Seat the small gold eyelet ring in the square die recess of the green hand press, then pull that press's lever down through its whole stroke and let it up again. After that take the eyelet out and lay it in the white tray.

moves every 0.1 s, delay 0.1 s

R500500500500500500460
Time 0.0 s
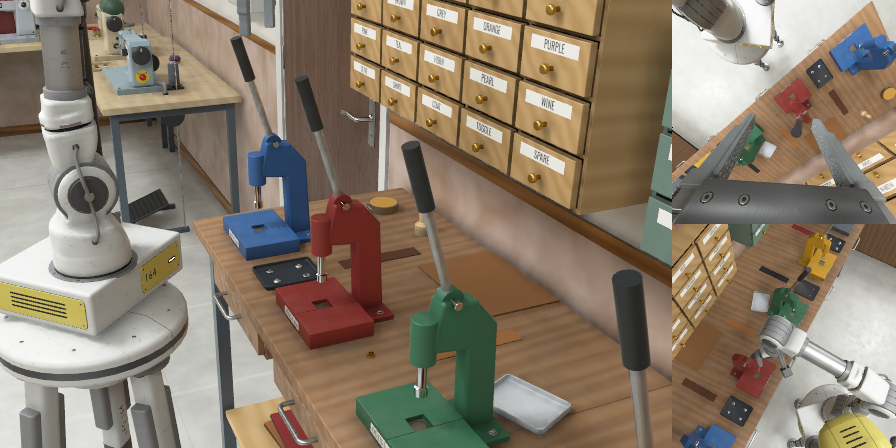C523 R468556593500600500538500593080e396522558

R501508496502503501460
R503520490505508501460
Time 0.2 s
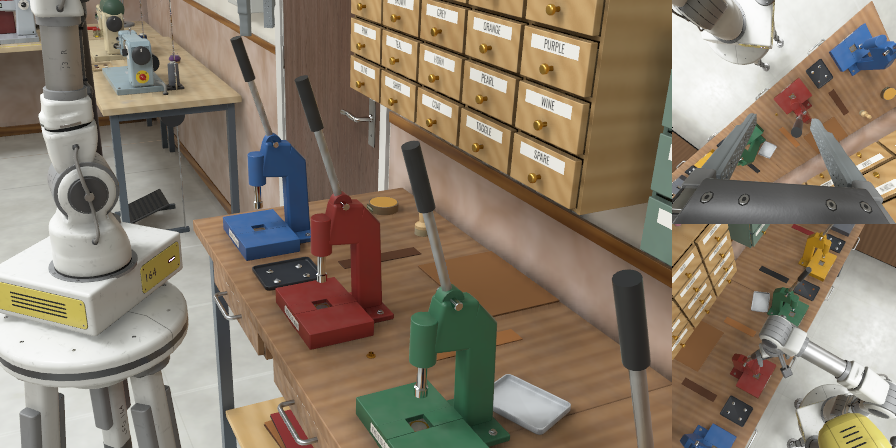C523 R468556593500600500538500593070e396522558

R505532483508512502462
R506539479511515503500
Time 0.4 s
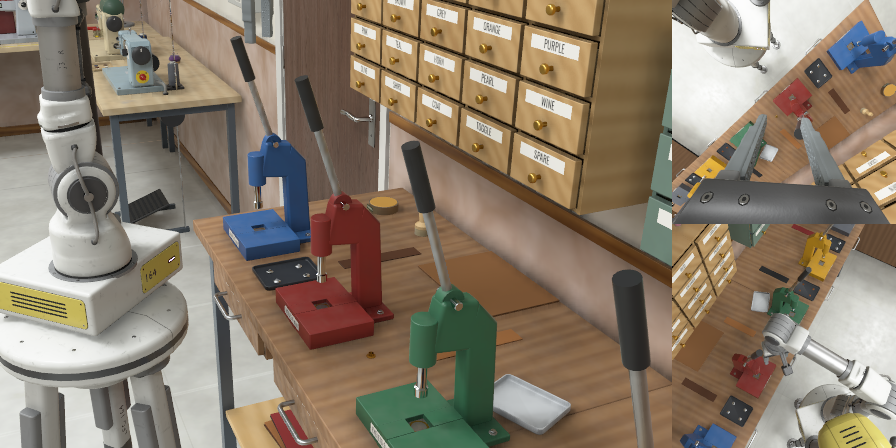C523 R469562589499600506546496589034e393522557

R506543477512517504500
R507544477512518503500
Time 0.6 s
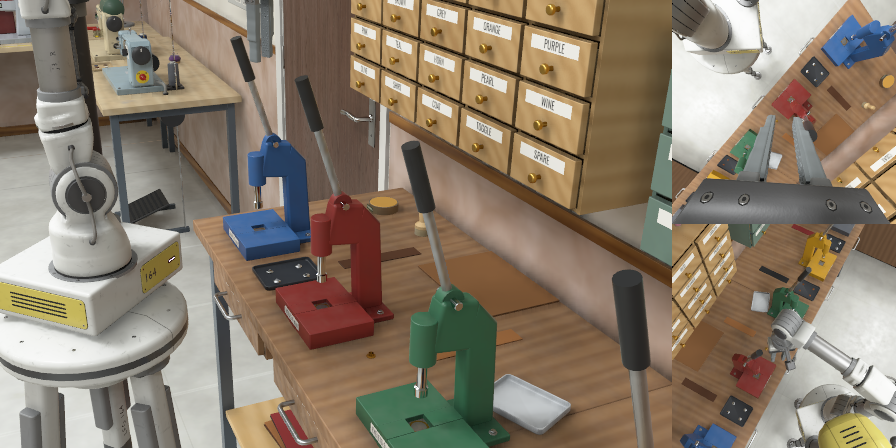C523 R470568586497599512553491585024e391522556

R507544477512518503500
R507544478511517503500
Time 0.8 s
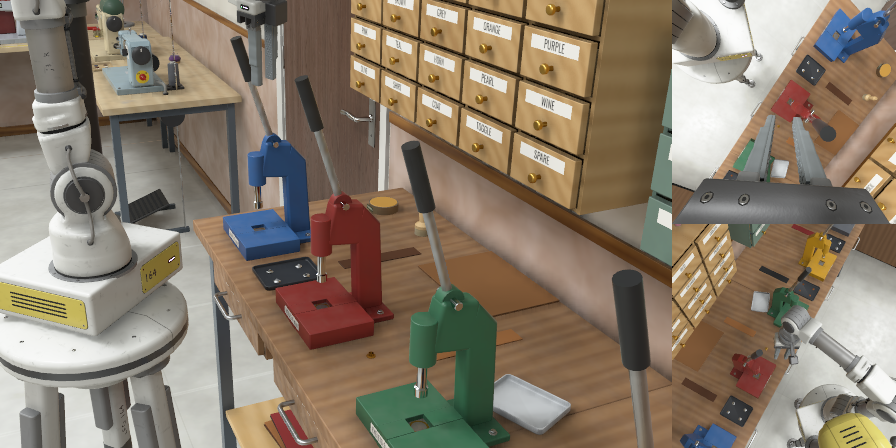C523 R471577582497598520563486577024e389522555

R508544478511517503500
R509544479511518503500
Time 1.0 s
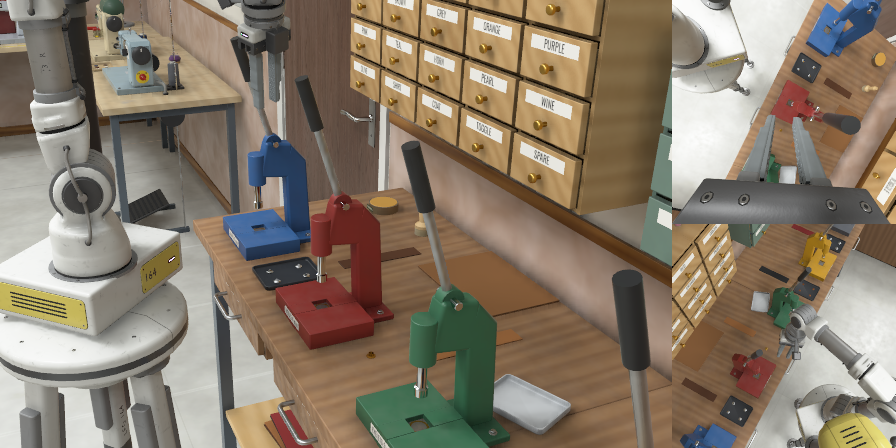C523 R472585578498596528571482568024e388523554

R509544479511518503500
R510543480511518503500
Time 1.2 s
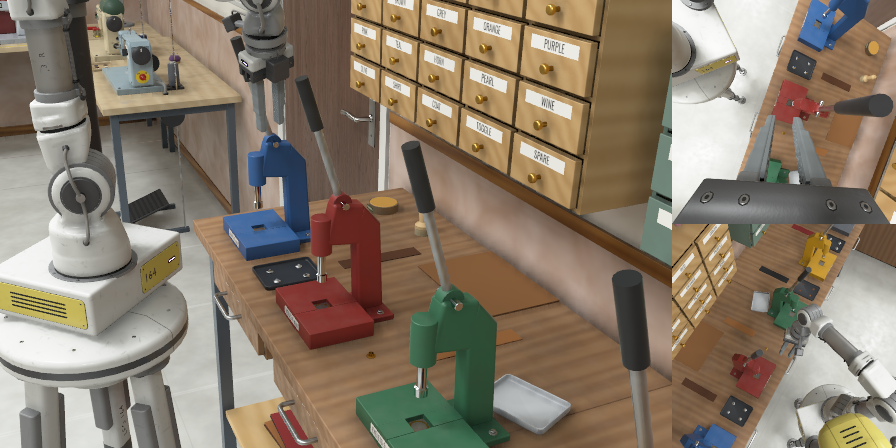C523 R474596572500593537581478554024e390522555

R511543482511518503500
R512542483511518503500
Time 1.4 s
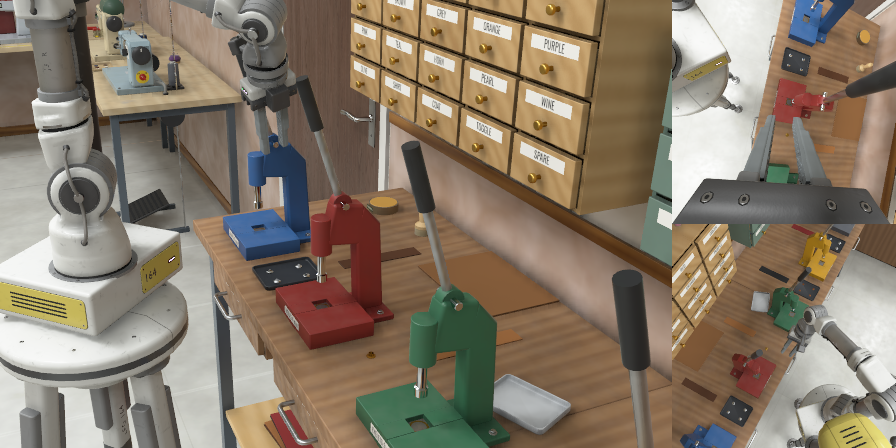C523 R476604569503590544587476542024e394522555

R512542484510519502500
R512542485510519502500
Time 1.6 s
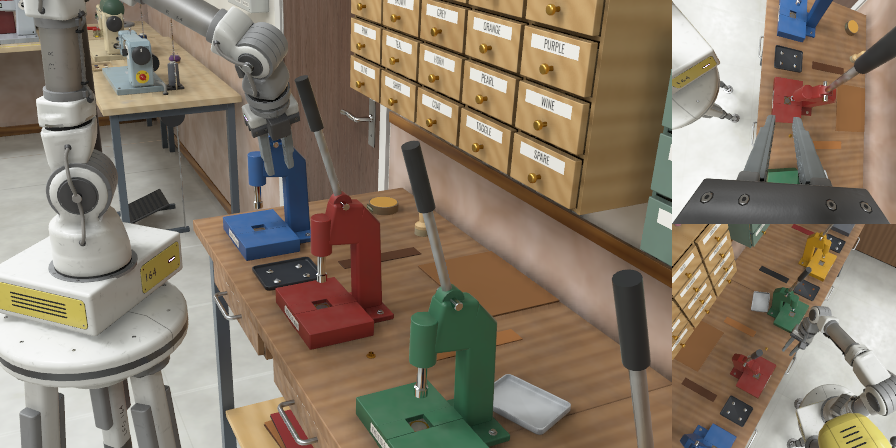C523 R478613566508586550592475529024e399522555

R512541486509519502500
R514542487509519503500
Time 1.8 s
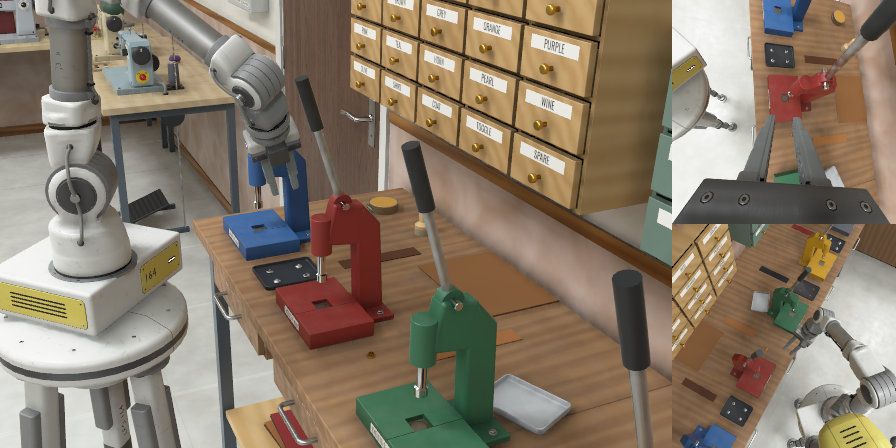C523 R480619564512584553595475519024e401522555

R515541489509519503500
R515541490509519502500
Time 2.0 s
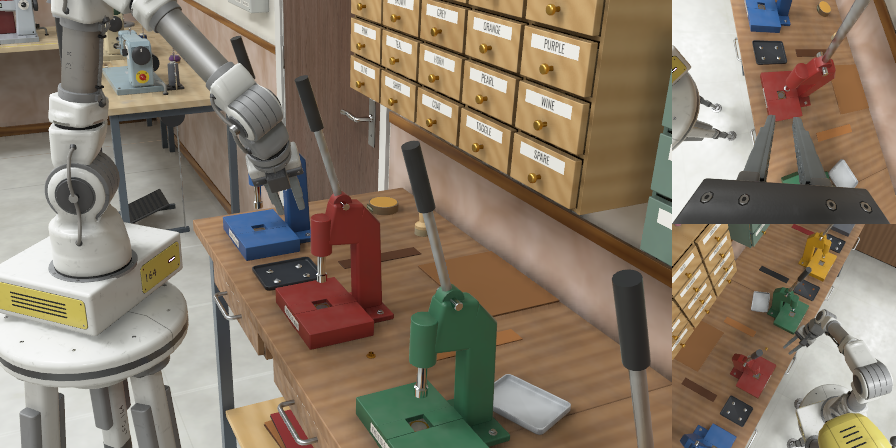C523 R483627561517581557597476505024e409523555

R516540492509519502500
R517541493508519502500e546515497
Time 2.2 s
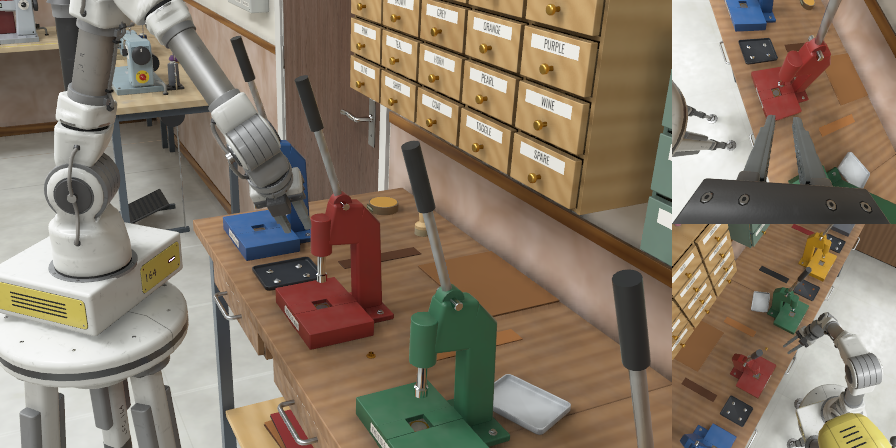C523 R486635559523577559597477492024e417525554

R518540495508520503500e546517497
R518539496507520502500e544519496
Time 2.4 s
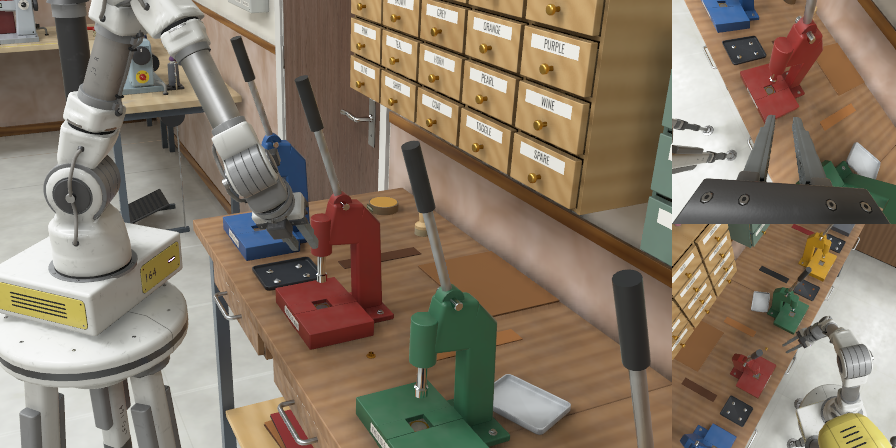C523 R489643558529574560596480478024e426528553

R518539497508520502500e542521493
R518539498507520502500e541524493
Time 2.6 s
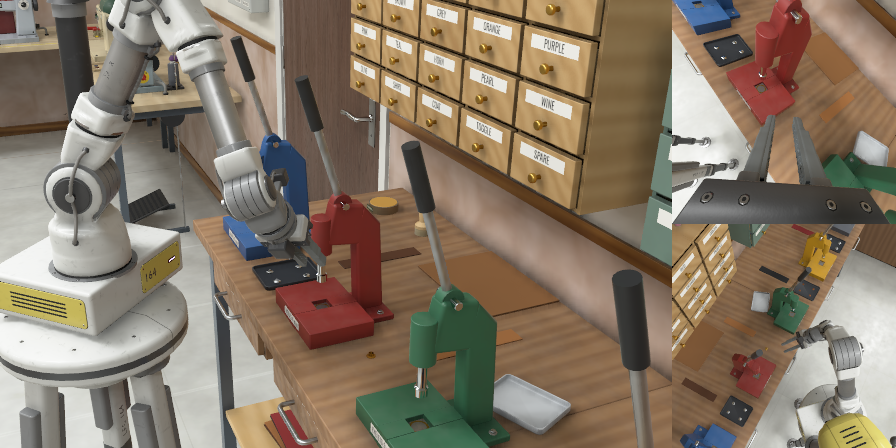C523 R493652557538571559591484461024e439533552

R519539499507520503500
R519538499507520503500
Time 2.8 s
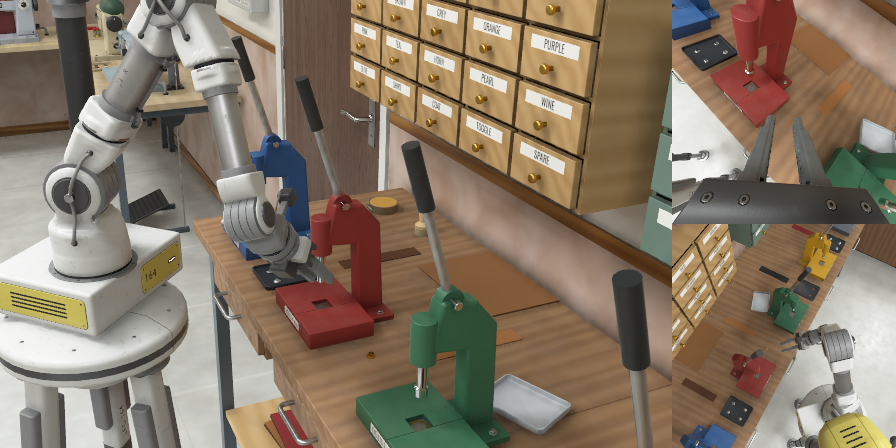C523 R497660557544569557585488449024e447538550

R519538498507520502500
R519538497507520502500
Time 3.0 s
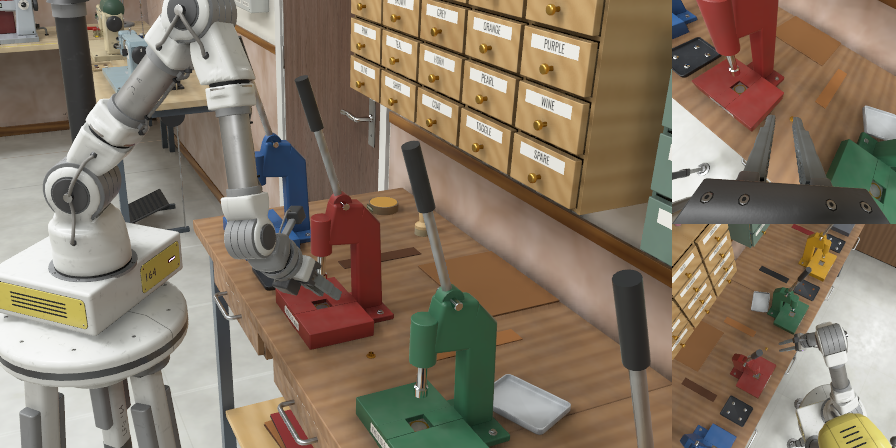C523 R501667556550567554578492438024e454544549

R517536498507519502500
R515532498506517502500
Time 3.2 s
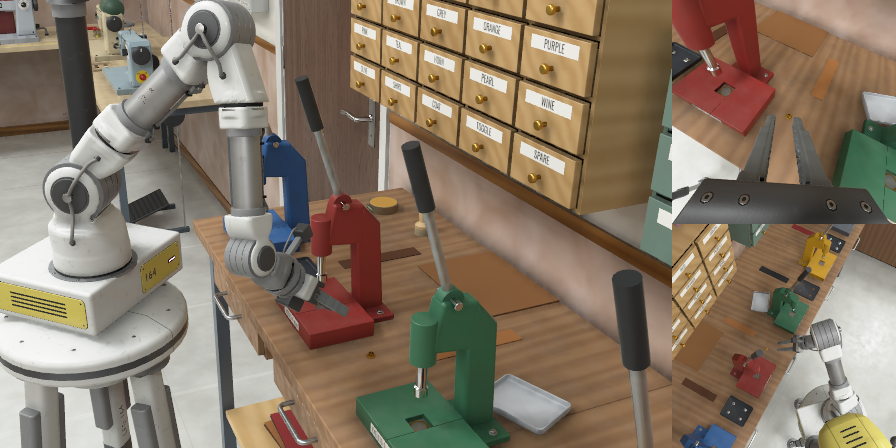C523 R503673556555566552571495430024e458547548

R510522499504512501500
hold
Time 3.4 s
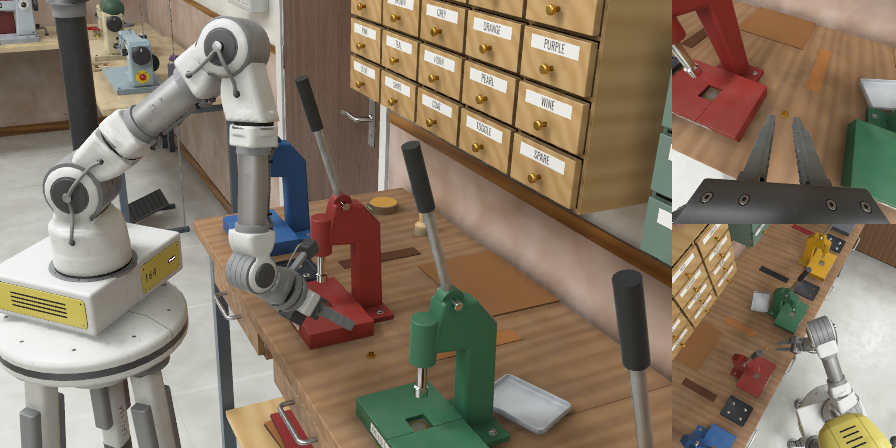C523 R506679556560565547562500422024e465555546

R502502500
hold
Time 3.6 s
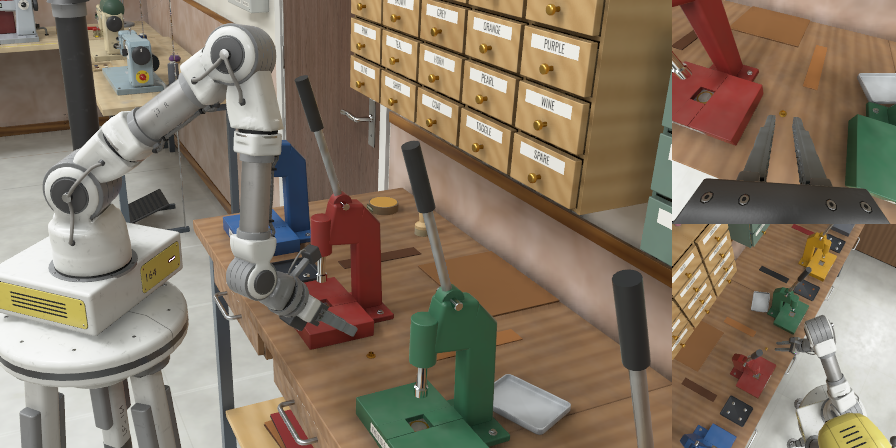C523 R507680556561564547561500421024e465556546

hold
R508510507
R517520514
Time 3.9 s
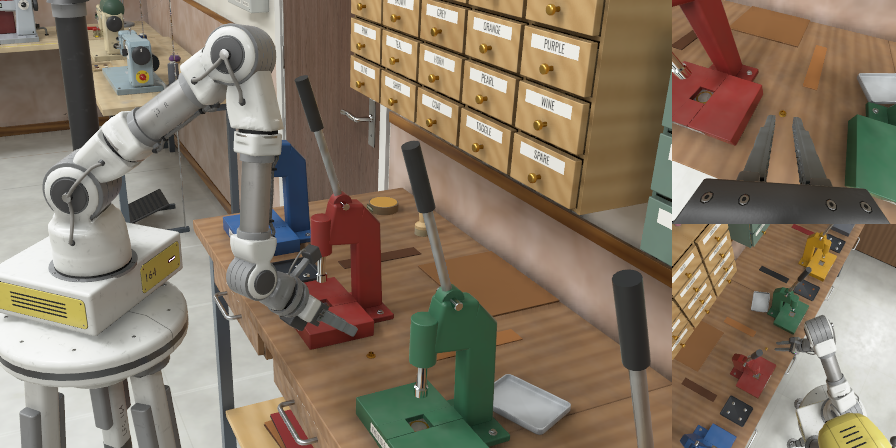C523 R507680556561564547561500421024e466557546

R525530521
R526531521
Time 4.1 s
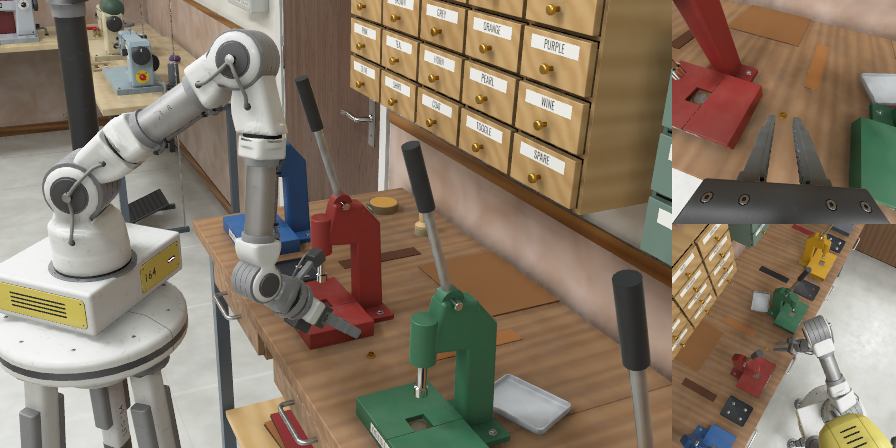C523 R510683558561564547561500421024e468559547

R521529518e518528513
R516525513e515525510
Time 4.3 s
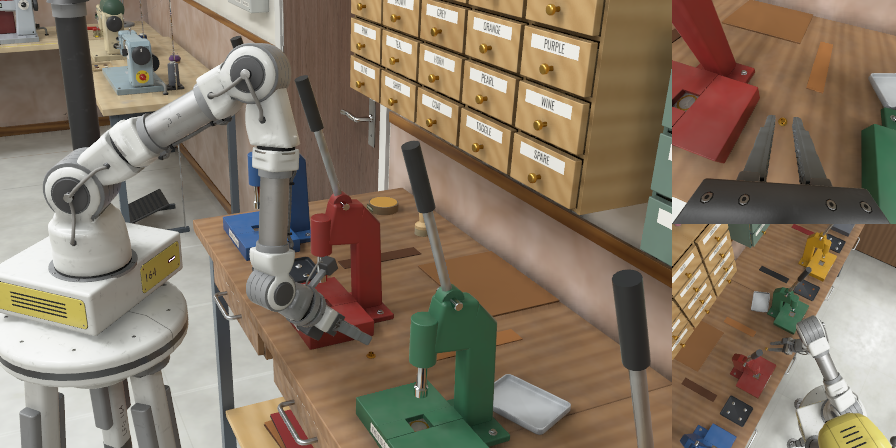C523 R515690562560564547561500421024e472565549

R509519507e510518506
R504513503e507514502
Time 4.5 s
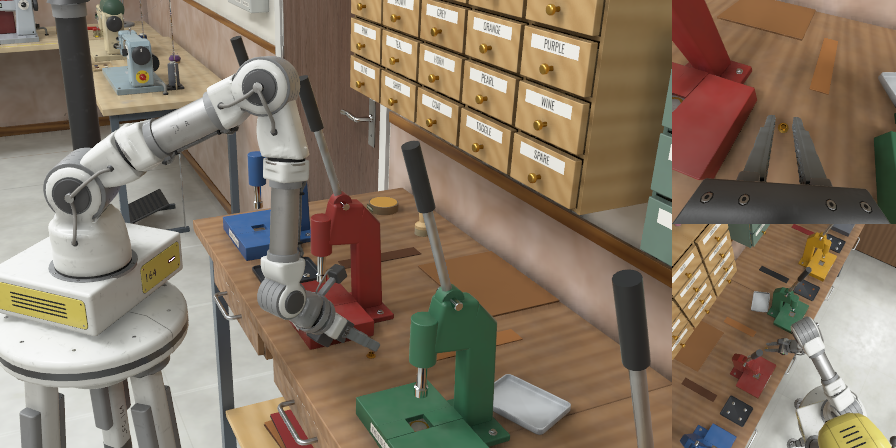C523 R519696565560564547561500421024e476572552

R501507500
R500503500
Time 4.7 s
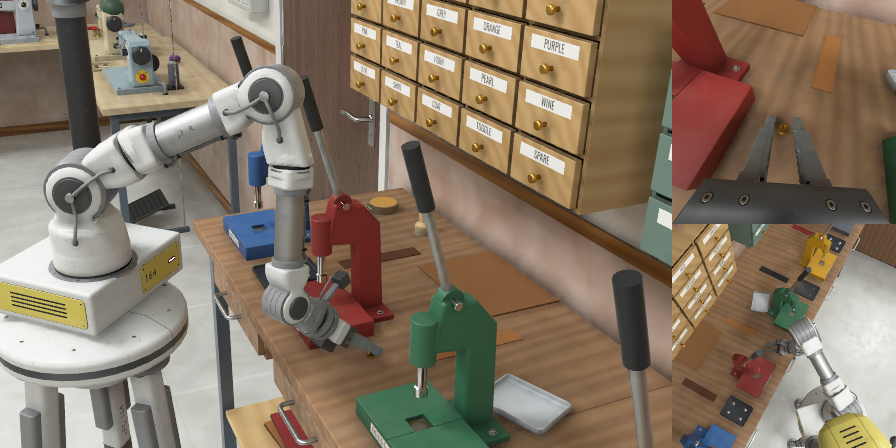C523 R519698566561564547561500421024e477573552

hold
R500500500500500500496
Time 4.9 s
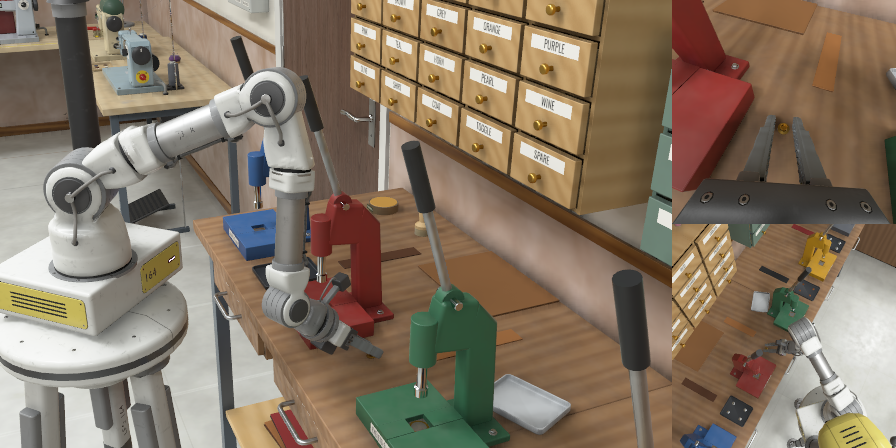C523 R519698566561564547561500421024e477573552

hold
R500500500500500500496
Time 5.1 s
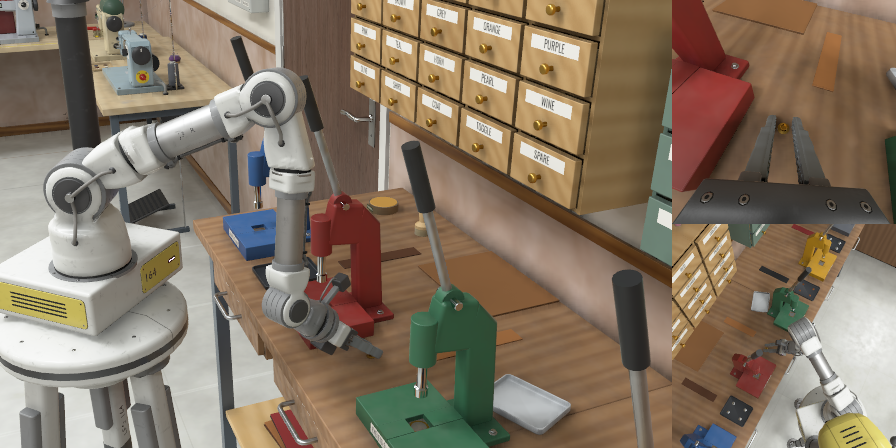C523 R519698566561564547561500421020e477573552

hold
R500500500500500500496
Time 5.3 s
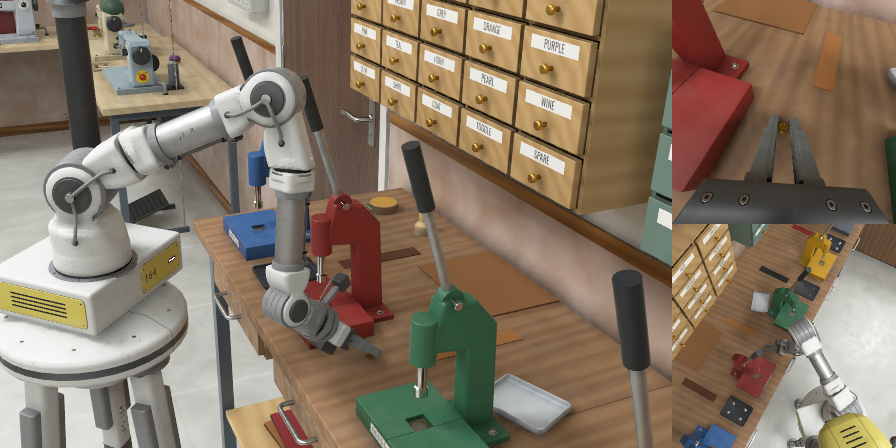C523 R519698566561564547561500421016e477573552

hold
R500500500500500500497
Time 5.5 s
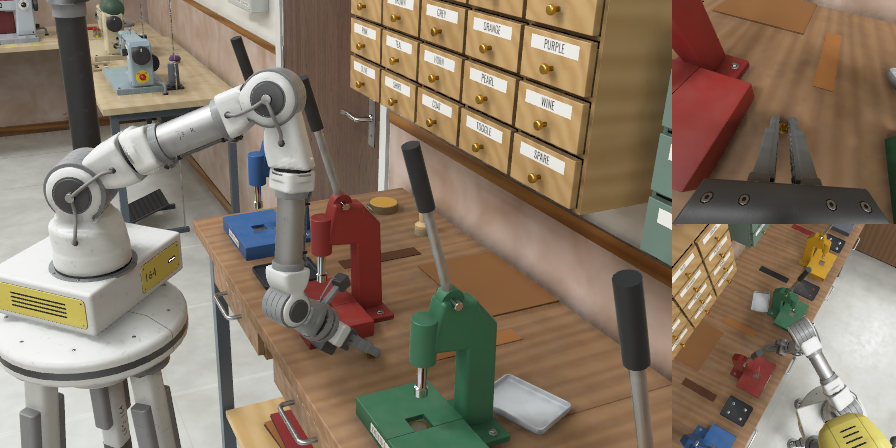C523 R519698566561564547561500421012e477573552

hold
R500500500500500500497
